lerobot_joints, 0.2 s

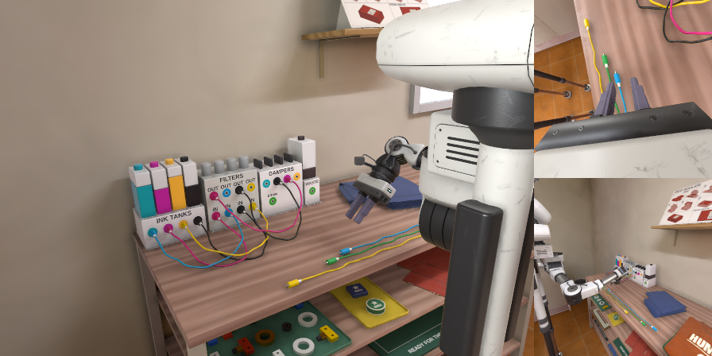R joints 87 78 -83 102 -61 85 -70, 660 -157 94, 6 67 -74, 100 -9 0, 27. Torso joints 619. Base. Camera -80 507 532, 84 -45 -31, -49 -87 -6
{"j1.pos": 87.3, "j2.pos": 77.8, "j3.pos": -82.8, "j4.pos": 101.7, "j5.pos": -60.9, "j6.pos": 85.4, "j7.pos": -70.4, "grip.pos": 25, "t1.pos": 619.2, "forward.pos": 0.0, "left.pos": 0.0, "turn_left.pos": 0.0}

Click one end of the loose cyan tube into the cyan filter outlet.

{"j1.pos": 87.9, "j2.pos": 76.4, "j3.pos": -84.8, "j4.pos": 101.8, "j5.pos": -61.9, "j6.pos": 87.6, "j7.pos": -74.9, "grip.pos": 25, "t1.pos": 619.4, "forward.pos": 0.1, "left.pos": 0.0, "turn_left.pos": 0.0}
